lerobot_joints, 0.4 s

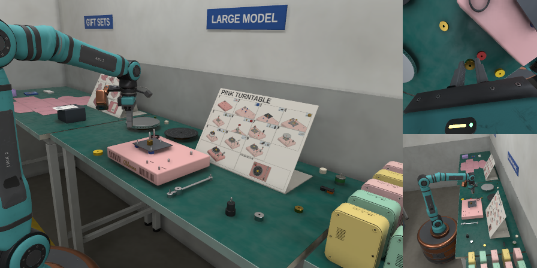R joints -63 -4 110 1 74 -121, 302 487 103, -1 1 -100, 8 -100 -1, 23. Base. Camera 579 -756 460, 2 95 -30, 100 -1 3
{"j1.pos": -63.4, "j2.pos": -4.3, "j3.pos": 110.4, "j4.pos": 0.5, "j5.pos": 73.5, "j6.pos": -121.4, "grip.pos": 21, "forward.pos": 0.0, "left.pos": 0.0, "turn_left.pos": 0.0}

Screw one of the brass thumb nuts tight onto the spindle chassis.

{"j1.pos": -52.1, "j2.pos": -11.5, "j3.pos": 115.0, "j4.pos": 0.0, "j5.pos": 76.4, "j6.pos": -139.4, "grip.pos": 0, "forward.pos": 0.2, "left.pos": 0.0, "turn_left.pos": 0.0}
